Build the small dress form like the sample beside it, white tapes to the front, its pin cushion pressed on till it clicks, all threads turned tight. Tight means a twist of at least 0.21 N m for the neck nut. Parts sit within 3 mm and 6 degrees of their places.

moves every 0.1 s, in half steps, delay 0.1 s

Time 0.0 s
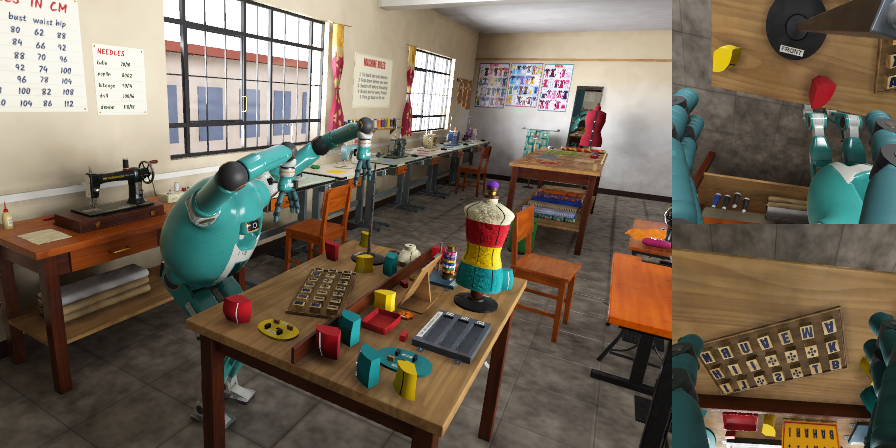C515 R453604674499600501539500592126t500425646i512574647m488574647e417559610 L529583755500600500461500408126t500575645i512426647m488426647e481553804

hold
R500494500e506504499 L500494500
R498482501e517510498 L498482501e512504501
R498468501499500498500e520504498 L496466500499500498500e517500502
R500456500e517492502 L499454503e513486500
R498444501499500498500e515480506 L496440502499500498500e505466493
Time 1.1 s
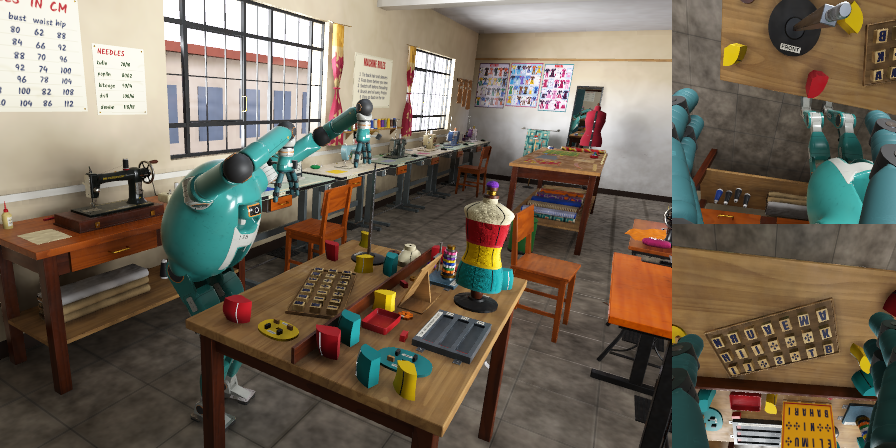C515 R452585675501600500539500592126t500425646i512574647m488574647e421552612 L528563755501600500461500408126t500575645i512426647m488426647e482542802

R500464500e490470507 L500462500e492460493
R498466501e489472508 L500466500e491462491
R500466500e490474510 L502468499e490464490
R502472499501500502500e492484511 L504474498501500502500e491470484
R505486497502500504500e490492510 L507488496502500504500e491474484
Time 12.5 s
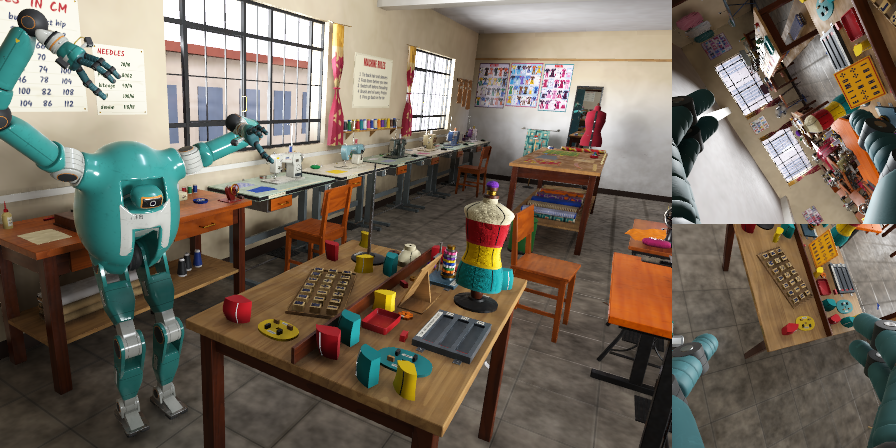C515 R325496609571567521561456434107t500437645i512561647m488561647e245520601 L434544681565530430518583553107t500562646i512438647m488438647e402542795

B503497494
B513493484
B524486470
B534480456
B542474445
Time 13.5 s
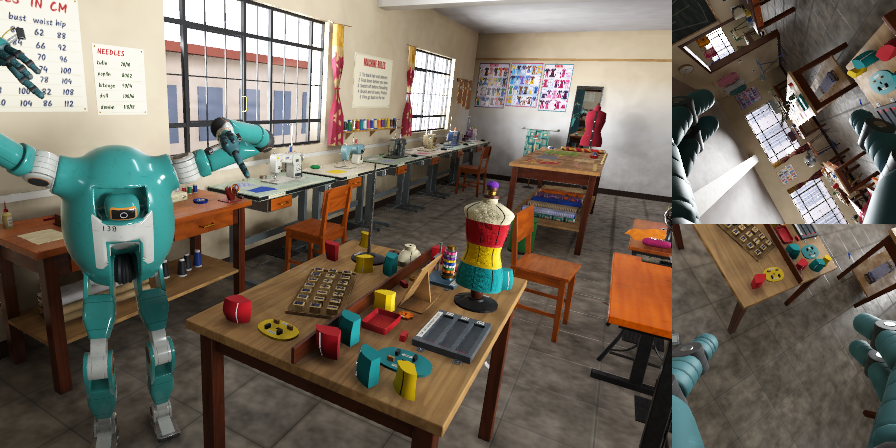C515 R295496564574568498538456418107t500437645i512561647m488561647e218520583 L421544598539531413533583545107t500562646i512438647m488438647e424542723

B542474445
B534479455
B524485467
B514492481
hold
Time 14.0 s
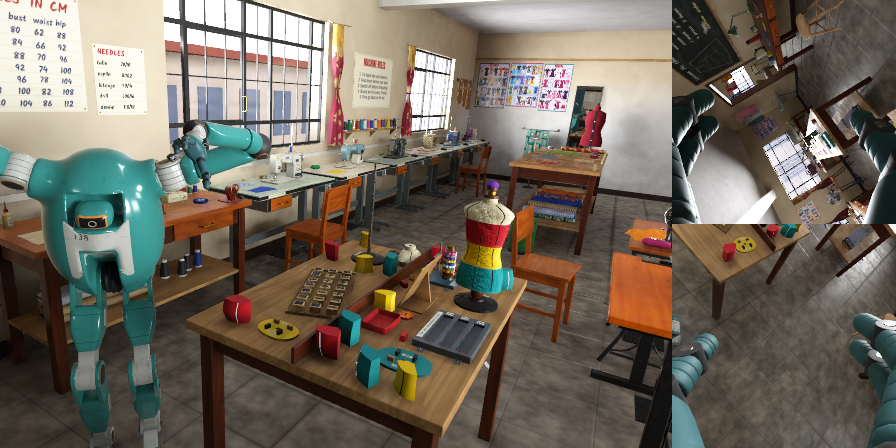C515 R273497543572567486523457413107t500437645i512561647m488561647e198520576 L403544555524531408541583538107t500562646i512438647m488438647e428542673

hold
hold
hold
hold
hold
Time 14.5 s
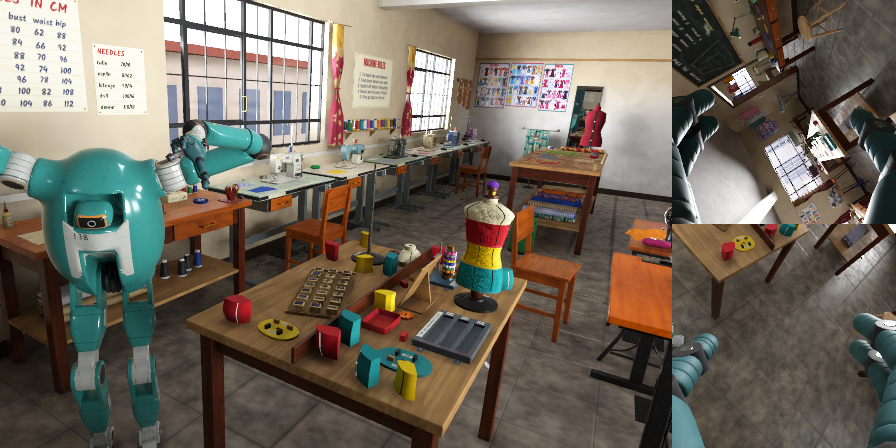C515 R273496545572568485523456413107t500437645i512561647m488561647e197520576 L403544556524531408541583538107t500562646i512438647m488438647e428542671

hold
hold
R500500500 B501500501
B504498504
L501502498 B509496509
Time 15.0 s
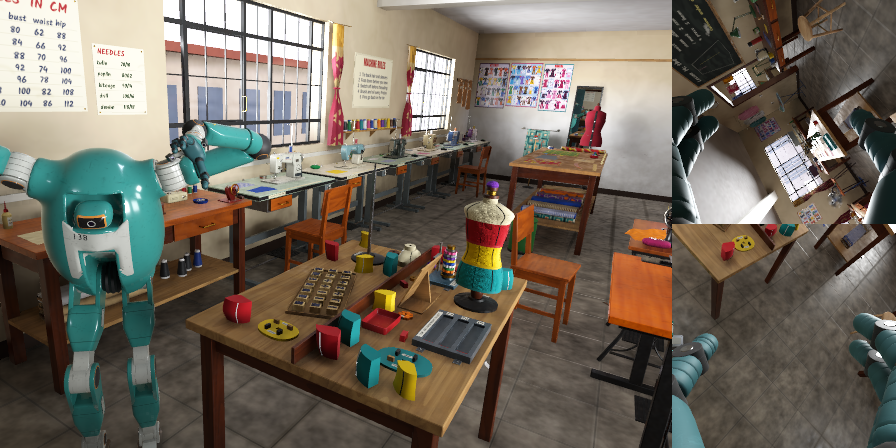C515 R273496544572568485523456413107t500437645i512561647m488561647e197520575 L403544555524530408541583538107t500562646i512438647m488438647e428542671

B514494513
B519492518
B524490523
B529488528
B533486532
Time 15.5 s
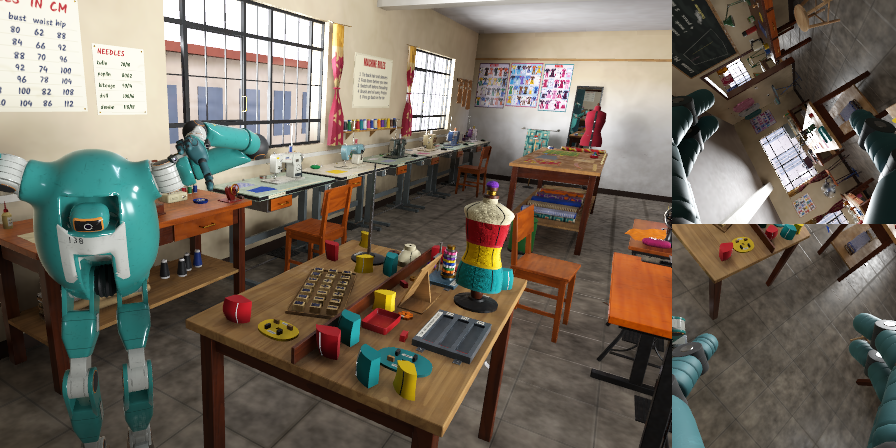C515 R279496533573568490529456415107t500437645i512561647m488561647e201520561 L408544552530530410538583540107t500562646i512438647m488438647e425542670

B538485537
B542483541
B545482544
B549481548
B553480551
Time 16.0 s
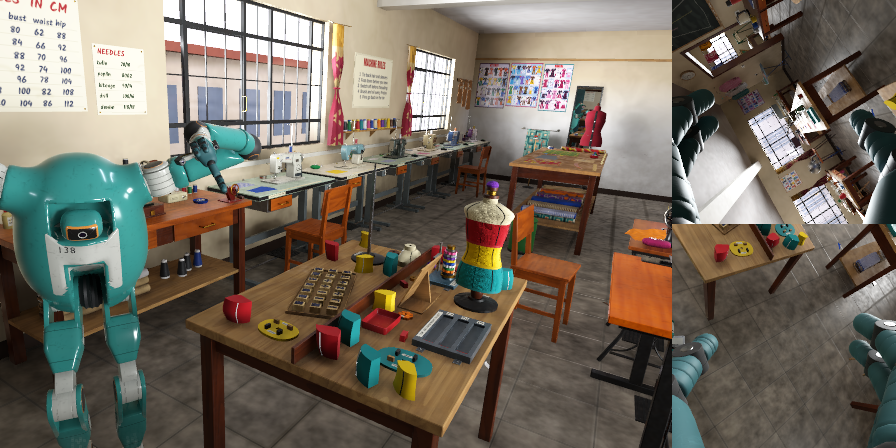C515 R295496508574568501541456420107t500437645i512561647m488561647e213520526 L420544547543530415532583546107t500562646i512438647m488438647e420542666

B557478554
B560477557
B561476559
B563476561
B566475563
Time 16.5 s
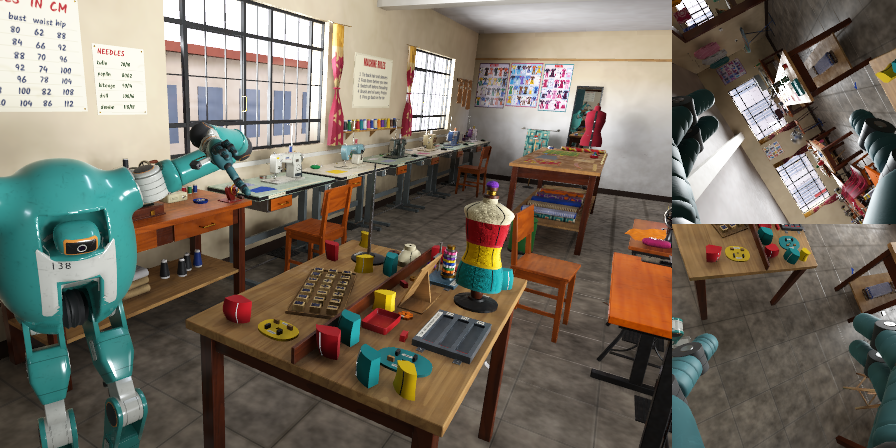C515 R325496477572568517557456431107t500437645i512561647m488561647e239520479 L438544541560531426521583552107t500562646i512438647m488438647e413542658

B567475564
B568475565
B569475566
B570474567
B570474567
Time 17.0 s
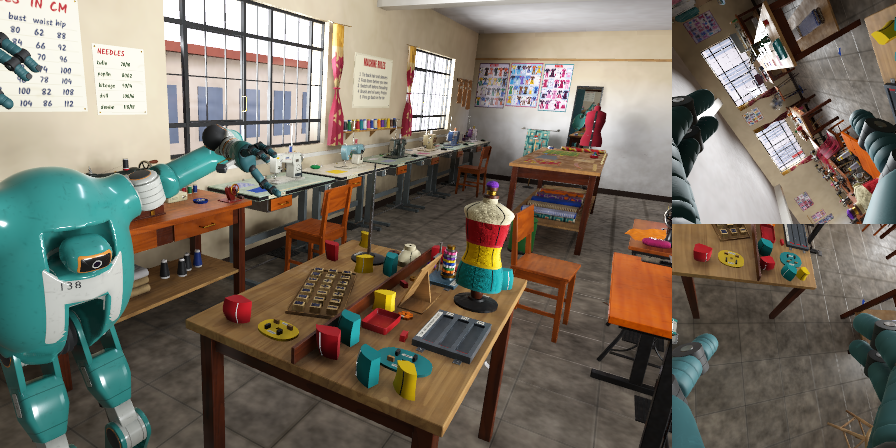C515 R366496451566568534572456447107t500437645i512561647m488561647e282520432 L459544541576530443508583555107t500562646i512438647m488438647e407542648

B569474566
B568475565
B567475564
B565475563
B564476561
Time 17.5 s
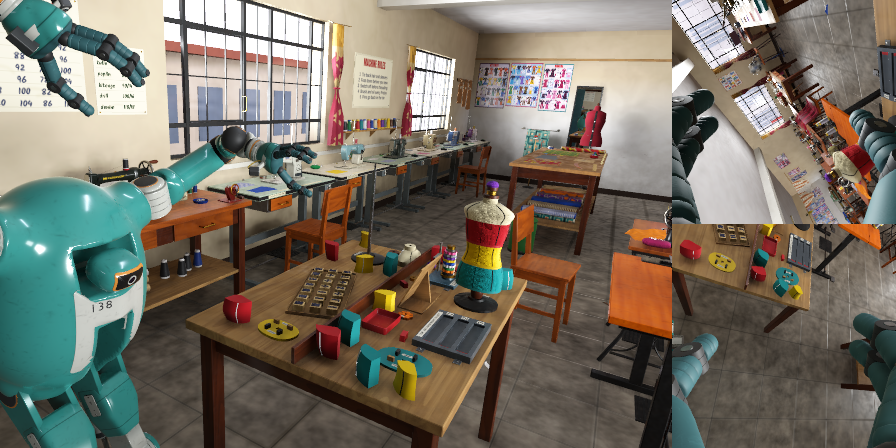C515 R412496435555568549583456466107t500437645i512561647m488561647e337520396 L481544546588530464494583555107t500562646i512438647m488438647e403542636

B561477559
B559478556
B556478554
B552479550
B549481547
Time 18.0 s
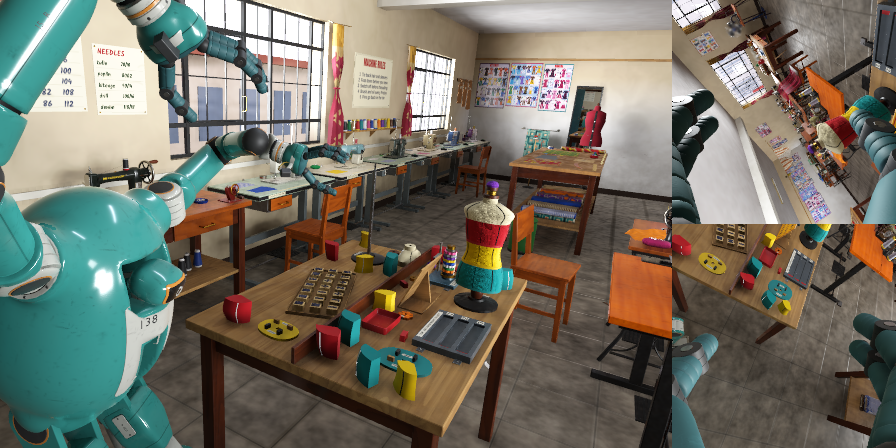C515 R456496431543568560589457485107t500437645i512561647m488561647e391520376 L499544554594531483482583553107t500562646i512438647m488438647e403542625

B546482545
B541483541
B537485536
B533487531
B529488527
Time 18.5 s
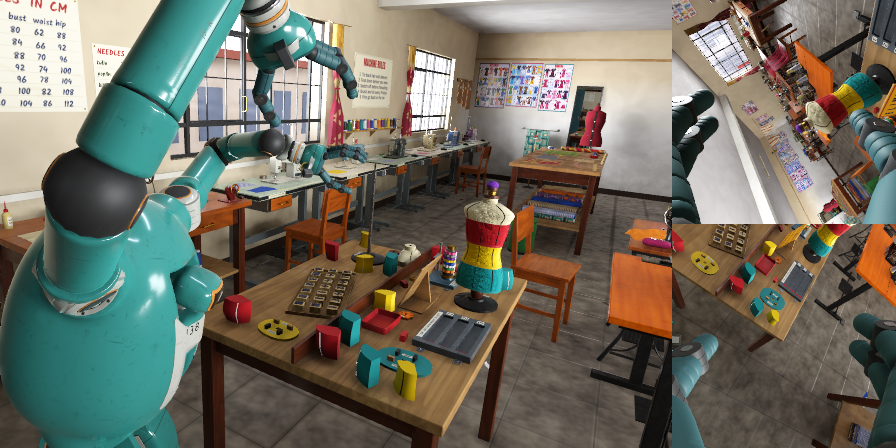C515 R486496434533568566590457499107t500437645i512561647m488561647e433520370 L510544562595531498474583549107t500562646i512438647m488438647e404542617

B524490523
B518492519
B514494514
B509496509
hold
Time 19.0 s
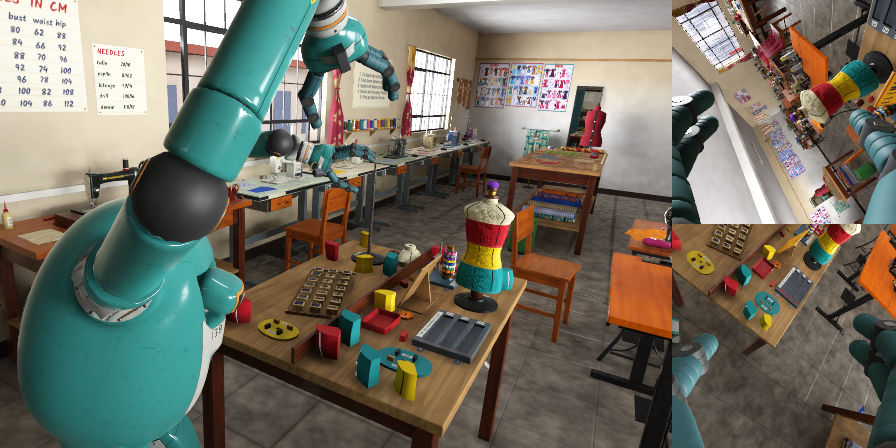C515 R500496437529568568590456506107t500437645i512561647m488561647e454520369 L514544566595531505471583547107t500562646i512438647m488438647e405542614

hold
hold
hold
hold
hold
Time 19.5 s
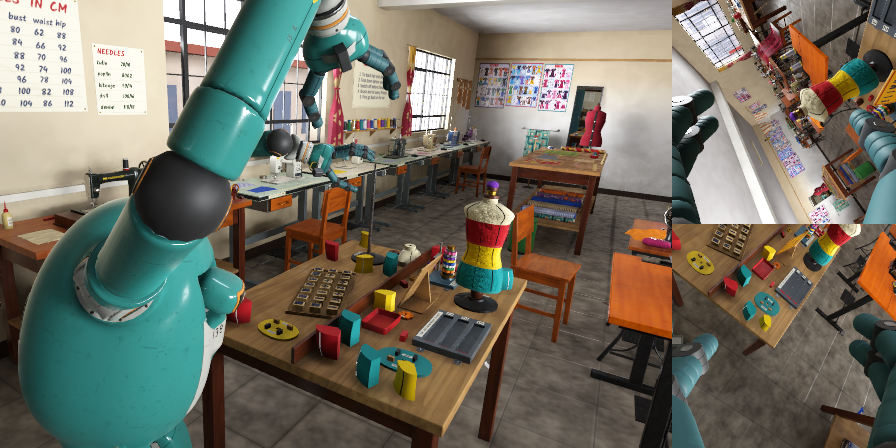C515 R500496437528568568590456506107t500437645i512561647m488561647e455520369 L514544567595530506471583547107t500562646i512438647m488438647e405542613

hold
hold
R497518494496490502500t500504500i500498500m500498500 L504520496501510506500t500496500i500502500m500502500
R493540485492480503500t500512500i500489500m500489500 L513544491503520514500t500488500i500511500m500511500
R490564477486468505500t500513500i500488500m500488500 L521570486504532522500t500488500i500512500m500512500
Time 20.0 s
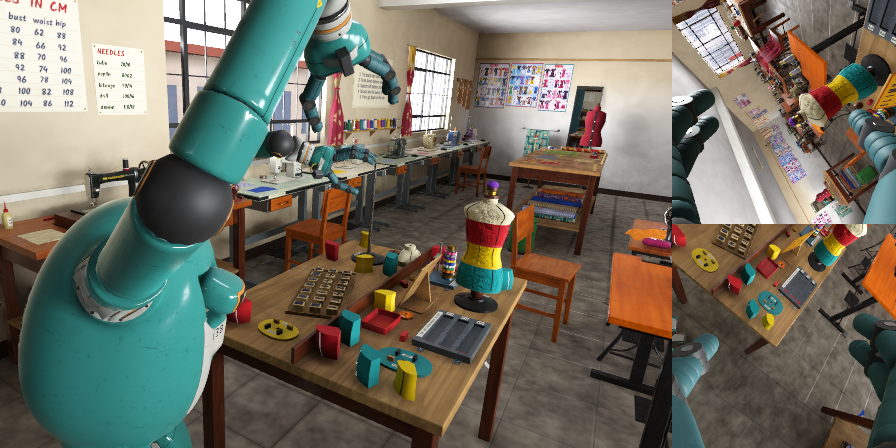C515 R500499436524569568590457511104t500439645i512560647m488560647e456520369 L515547566594534501470582549104t500560646i512439647m488439647e405542613

R487582471480456504500t500509500i500488500m500488500 L526590480505544529500i500512500m500512500
R483598466476448502500t500505500i500488500m500488500 L530606479509552531500t500496500i500512500m500512500
R481606464474444502500t500503500i500488500m500488500e506536480 L534612477515554533500t500497500i500511500m500511500
R479608462472442500500t500505500i500495500m500495500e502534478 L536614475519556532500t500495500i500505500m500505500
R479610462472442496500t500507500i500495500m500495500e500532478 L535616473521558530500t500493500i500504500m500504500
